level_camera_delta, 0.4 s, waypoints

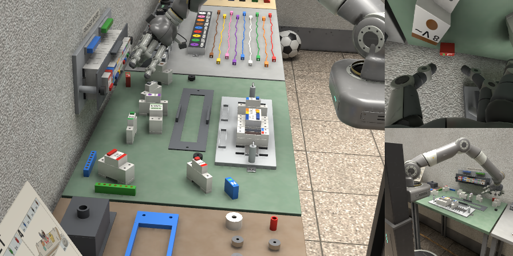R -164 740 1948, -66 75 -10, 14 -1 -99, 58, tips 0 -42 175, 30 125 157, 0 40 178, -30 122 159. Camera 837, 2 45 89, 100 -4 0

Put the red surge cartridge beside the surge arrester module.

R495531503502501501501t500500500m500500500r500504496
